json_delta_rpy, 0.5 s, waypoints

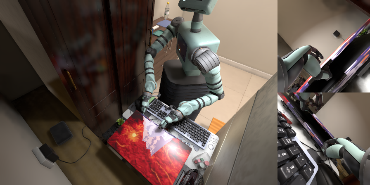R 398 314 27, 21 38 -90, 42 79 44, 0, tips 27 65 80, 24 91 103, 4 34 54. L 316 475 92, 59 40 -70, -58 -40 -71, 17, tips 14 -19 89, 14 -61 91, 5 -37 62. Camera 495 842 836, -8 -67 -74, -100 9 2

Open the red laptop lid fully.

{"right": {"position": {"x": 6.1, "y": 7.6, "z": -8.9}, "thumb": {"thumb_x": 0.6, "thumb_y": 0.2, "thumb_z": 0.2}, "index": {"index_x": 0.1, "index_y": 2.0, "index_z": -1.1}, "middle": {"middle_x": 0.0, "middle_y": 0.0, "middle_z": -0.1}}, "left": {"position": {"x": 4.7, "y": 2.9, "z": 23.3}, "rotation": {"roll": 1.9, "pitch": -2.7, "yaw": -2.6}, "grip": 0.03, "thumb": {"thumb_x": -2.1, "thumb_y": -5.9, "thumb_z": -3.8}, "index": {"index_x": -0.6, "index_y": -0.5, "index_z": 0.2}, "middle": {"middle_x": 0.3, "middle_y": 0.0, "middle_z": 0.5}}}
